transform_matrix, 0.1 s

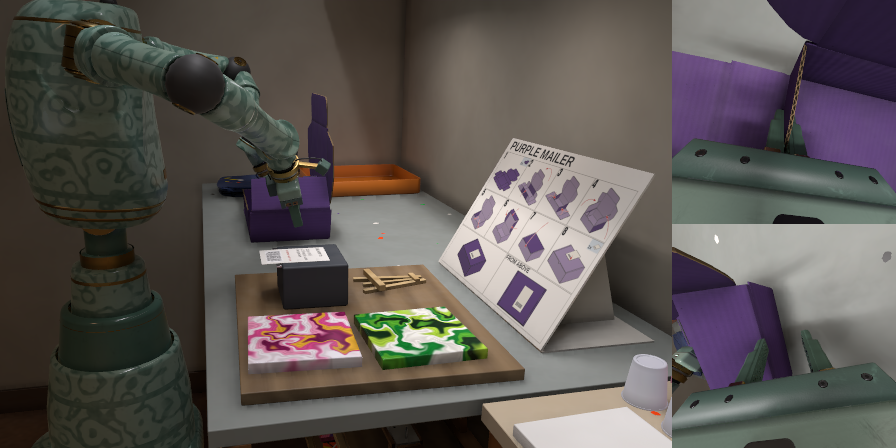R 443 -172 903, 25 47 -85, -1 -87 -49, 47. L 469 136 838, 46 1 -89, 0 -100 -1, 3. Base. Camera 264 -1495 1237, 19 95 -26, 98 -20 1
right matrix: 0.969 -0.009 0.246 0.443 -0.129 -0.871 0.475 -0.172 0.210 -0.492 -0.845 0.903; gripper: 0.047
left matrix: 0.886 0.000 0.465 0.469 -0.004 -1.000 0.007 0.136 0.465 -0.008 -0.885 0.838; gripper: 0.003
base: 0.000 0.000 0.000

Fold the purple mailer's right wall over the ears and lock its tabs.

right matrix: 0.944 -0.005 0.330 0.449 -0.146 -0.903 0.404 -0.137 0.296 -0.429 -0.853 0.911; gripper: 0.054
left matrix: 0.879 -0.015 0.476 0.468 -0.017 -1.000 0.001 0.134 0.476 -0.009 -0.879 0.830; gripper: 0.000
